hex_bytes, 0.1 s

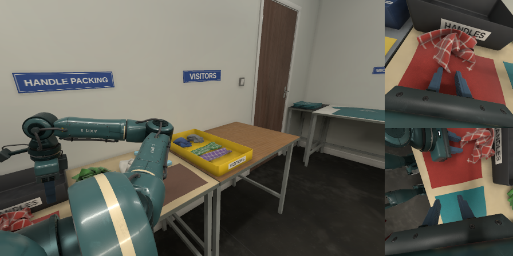R -423 326 426, -14 99 -2, -62 -7 78, 41. L -602 484 389, -45 63 63, 80 -2 60, 30. Base. Camera 1287, -1 30 95, 100 2 0

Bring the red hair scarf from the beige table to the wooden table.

800800800800800800A1B81B80482C800800800BAD800800800
